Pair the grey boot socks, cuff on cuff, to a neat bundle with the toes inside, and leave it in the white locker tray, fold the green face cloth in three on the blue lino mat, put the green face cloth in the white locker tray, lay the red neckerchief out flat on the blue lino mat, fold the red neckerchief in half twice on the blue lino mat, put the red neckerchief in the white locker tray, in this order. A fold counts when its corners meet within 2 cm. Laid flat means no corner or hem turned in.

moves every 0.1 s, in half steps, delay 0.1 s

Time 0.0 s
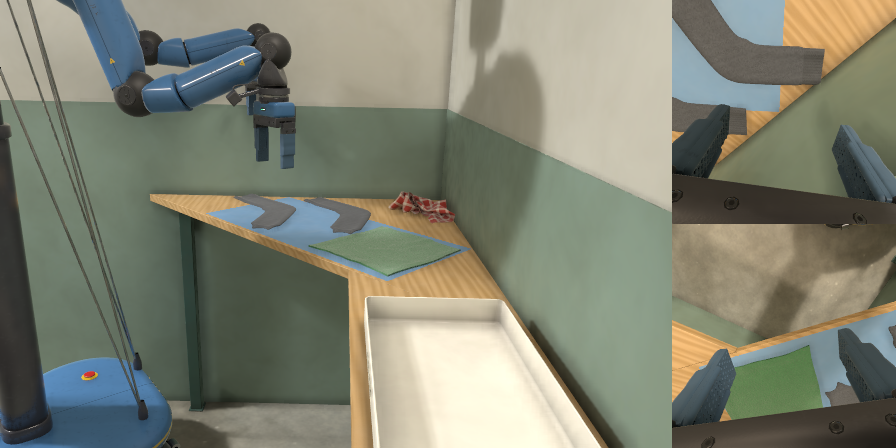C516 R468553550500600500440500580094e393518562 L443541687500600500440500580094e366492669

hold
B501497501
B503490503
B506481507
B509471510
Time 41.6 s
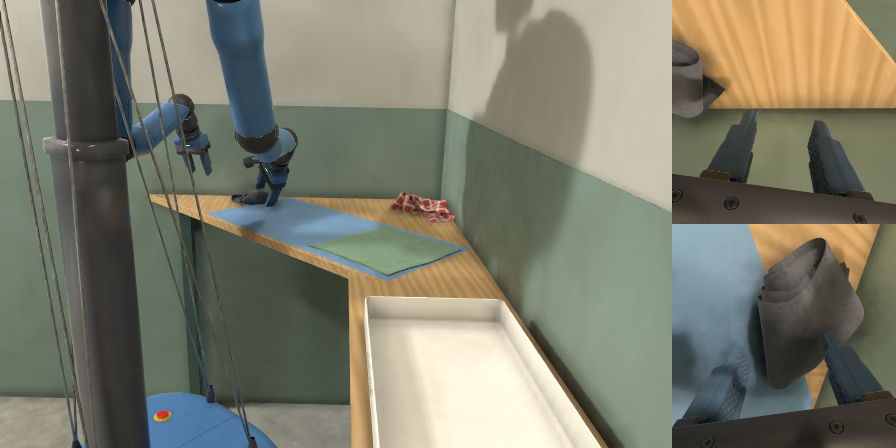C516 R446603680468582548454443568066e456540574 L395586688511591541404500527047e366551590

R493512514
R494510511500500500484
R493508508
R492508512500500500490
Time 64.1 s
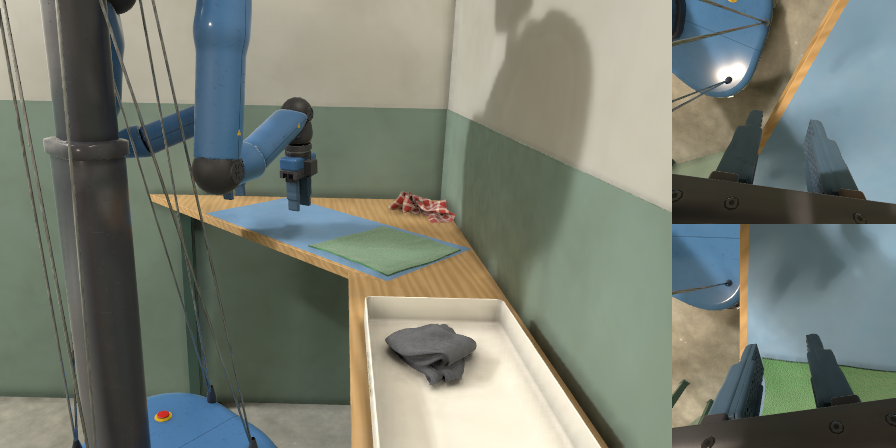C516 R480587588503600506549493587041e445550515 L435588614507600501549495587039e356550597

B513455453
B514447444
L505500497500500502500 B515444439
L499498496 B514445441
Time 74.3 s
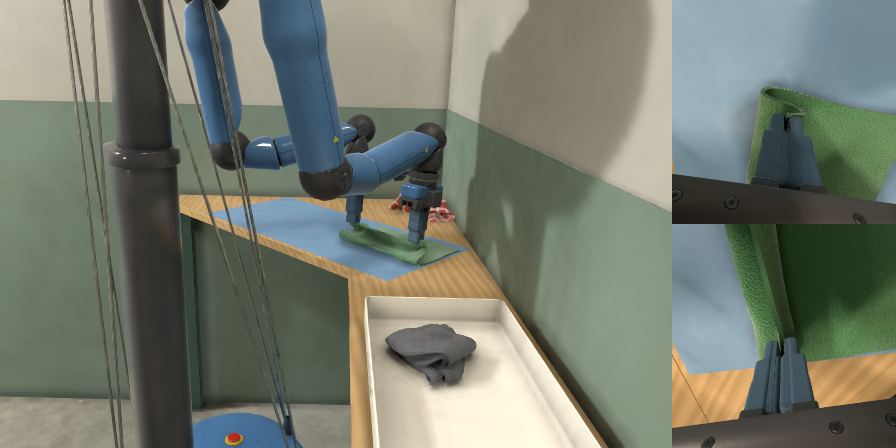C516 R549598555492599493572510568005e497549503 L514598593494599490572511568003e439551583

hold
R500498498
hold
L502502502
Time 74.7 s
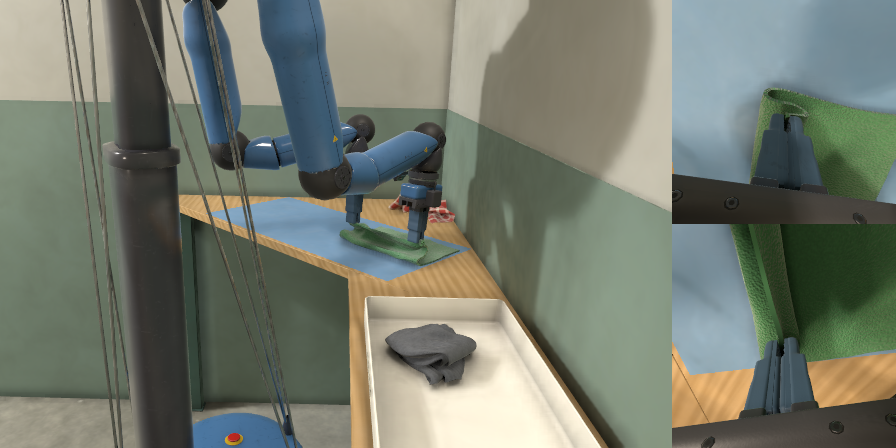C516 R548598555493600493572510568005e497549503 L513598592495599491573510568003e439551583

L502502502
hold
R500500498
hold
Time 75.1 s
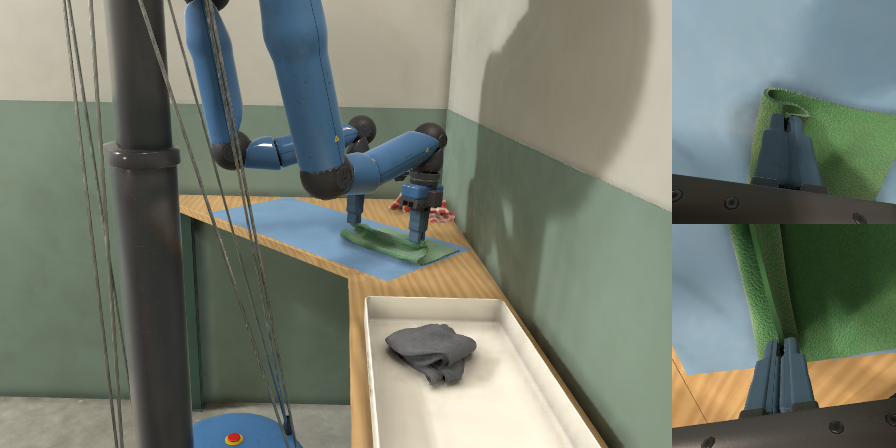C516 R549598555493600493572510568005e497549503 L514598592494599491572511568003e439551583

L500500500
R503508503498500502500 L503508503498500502500
R508520507495500505500 L508522507495500507500
R510530508492500508500 L510530508496500511500
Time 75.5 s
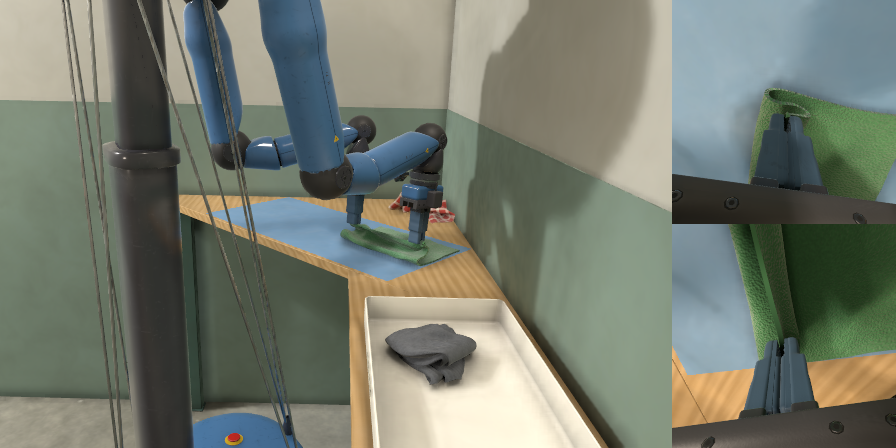C516 R549599555492599493572511568005e497548503 L514599593494599490572511568003e440551583

R510532510492500508500 L510532510496500511500
R508524507493500506535 L508524508495500507536
R502510502 L503510503
L498504498500500502500
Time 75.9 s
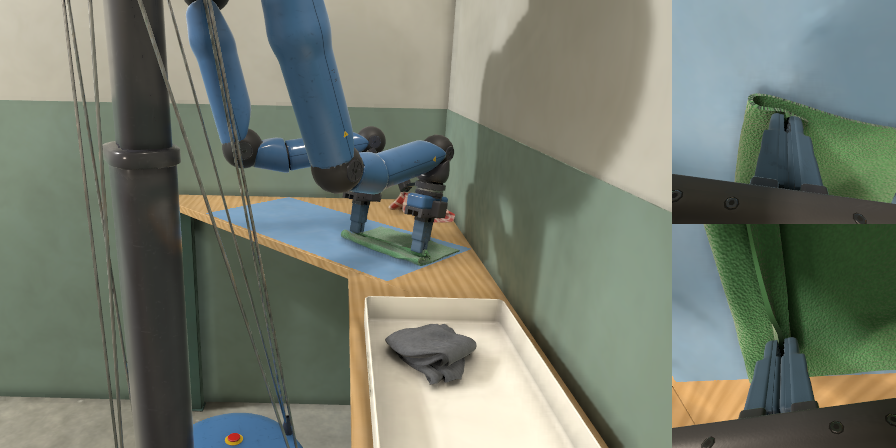C516 R551605557486598487571519567005e502546508 L516605594487598487571519568003e446550585

R498502498
hold
L500500502
hold
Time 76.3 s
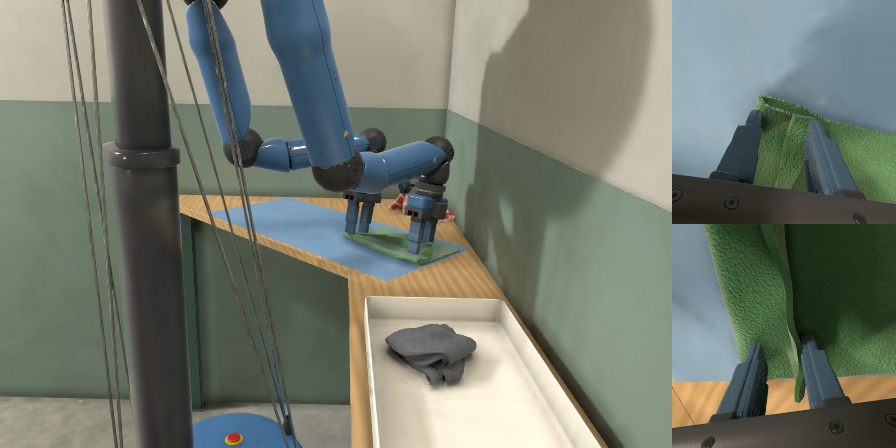C516 R551605557486598487571519567033e502546508 L516605594486598487571519568039e446550585

hold
R508500508 L508500508
R524498523 L523498522
R536494533 L536496533
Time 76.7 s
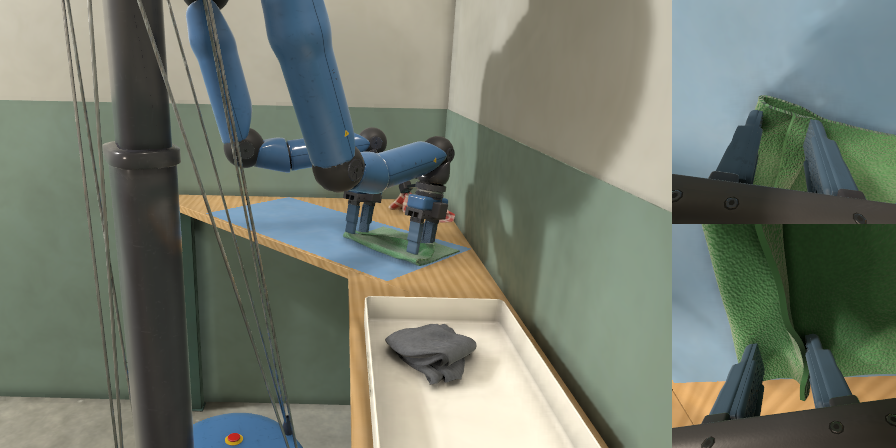C516 R551605558487598487571519567040e503546509 L516605595486598487571519568039e447550585

R538492535 L538494535
R528478525505500495500 L526478525505500493500
R510450508512500487500 L508450508513500483500
R495430495517500484500 L495430495518500478500
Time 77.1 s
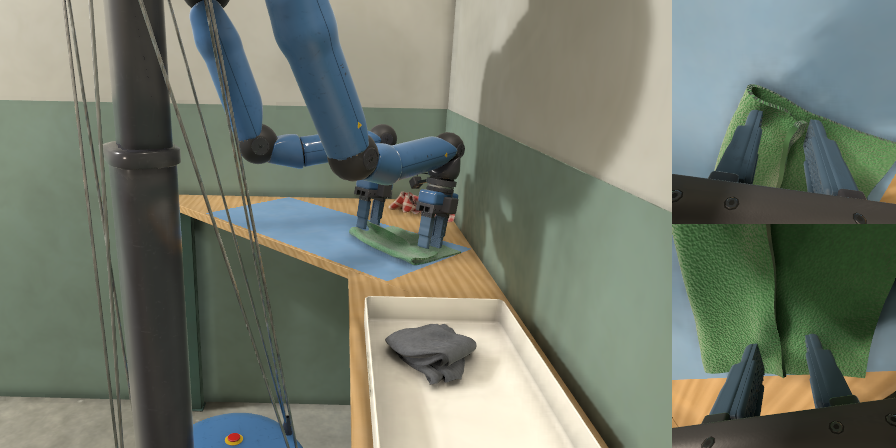C516 R559603565488599488572517568040e509542515 L524603602488599488571517568039e454548587

R488424490517500482500 L490424490519500475500
R490442492513500487500 L492442493514500481500
R496476499 L498474498
R502498502 L502496502502500500500
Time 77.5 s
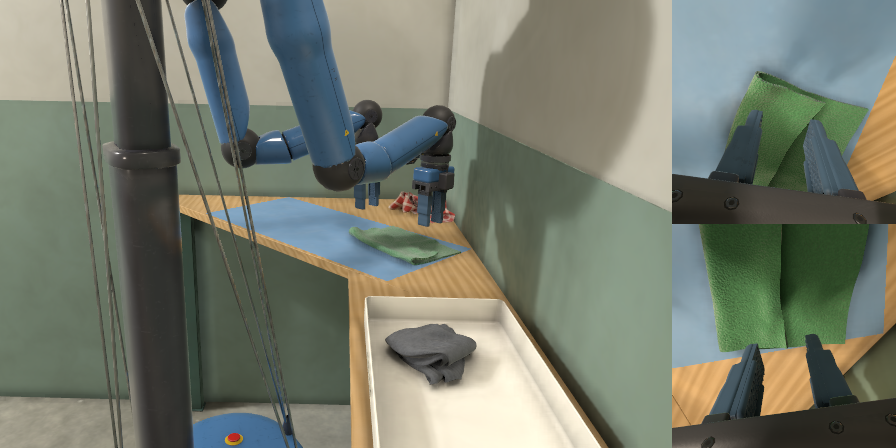C516 R557588563500600500573500569040e503546508 L522588600505600500573497569039e445550584

hold
hold
hold
R495498497500500498500
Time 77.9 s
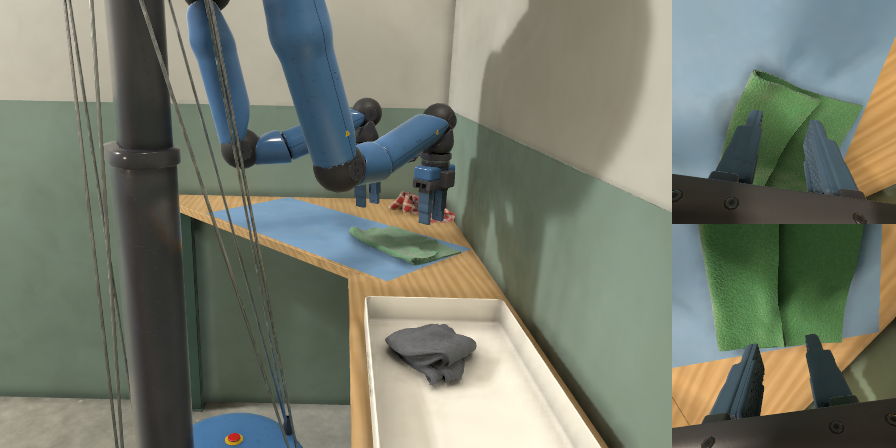C516 R558588564499600500573500569040e502546508 L523588601505600501573496569039e444550584

R495498497 L495498497
R496498499
hold
L500498500
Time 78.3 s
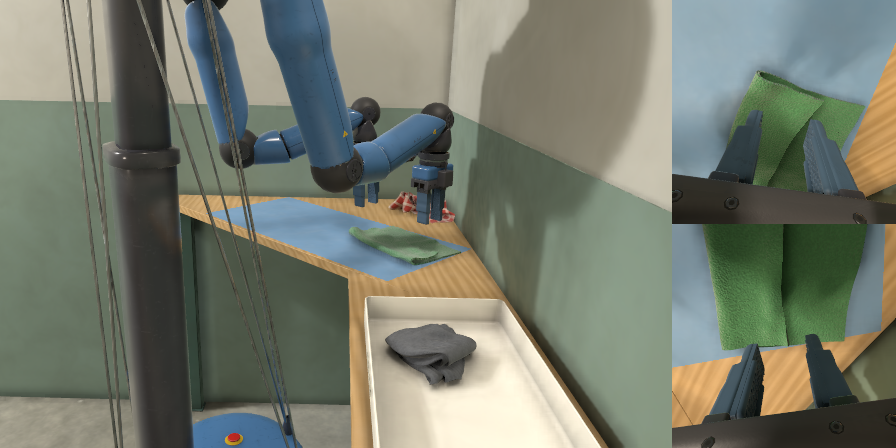C516 R557588563500600500573500569040e502546508 L522588600505600501573496569039e444550584

hold
hold
R499522496500504500497 L513522503500514502497
R501544494500508500500 L528546508499526504500
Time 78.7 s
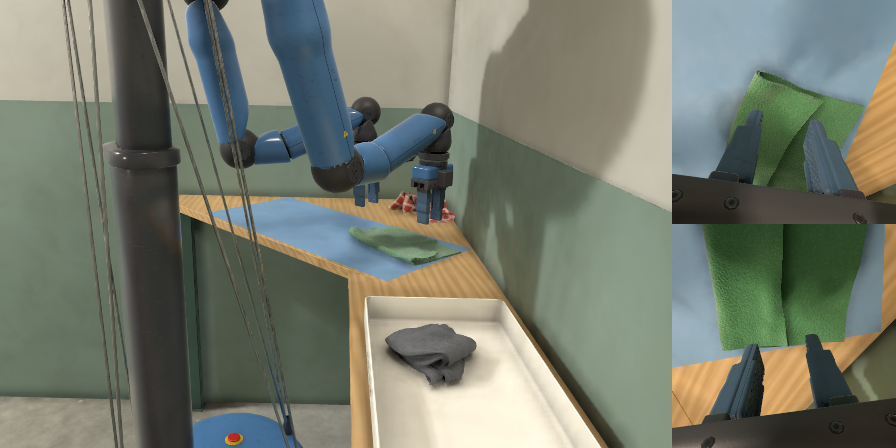C516 R557588563500600500573500569040e502546508 L522587600505600501573496569039e444550584

R503554493500508500500 L535554511499530504500
R503554493502508500500 L535552511500530502497
R501550494502508500496 L531550510500528502500
R499544494500506500500 L526544507500524502500
